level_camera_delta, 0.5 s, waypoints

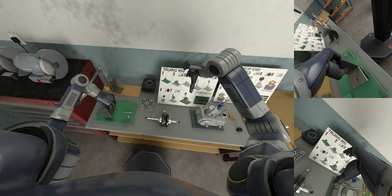R 238 400 380, 0 100 0, 11 0 99, 96, tips 15 -12 123, 21 106 124, 4 106 125, -13 107 122, -28 104 102. L -252 585 320, -5 100 0, -97 -4 23, 7, tips 15 -34 123, 20 -56 126, 4 -55 125, -13 -54 122, -28 -54 109. Base. Camera 729, 0 82 57, 100 0 0

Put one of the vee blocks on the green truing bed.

R501500500500500500500 L500505499500500500493t503466483i499523489m501508496r500502499l500499500 B500500500
